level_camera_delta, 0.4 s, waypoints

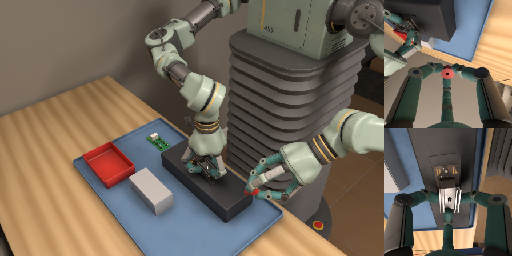R 16 649 631, 0 100 0, 100 0 6, 33, tips 0 -24 134, 24 18 134, -17 10 130. L 118 572 497, -78 62 -5, 58 70 -41, 21, tips 0 17 146, 16 -9 146, -16 -12 147. Base. Camera 725, -3 62 78, 100 4 0

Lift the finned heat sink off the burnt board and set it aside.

R497476503500500500481t500511494i489489493m505497497 L500500500500500500484t500492496i488504495m516508492 B500500500
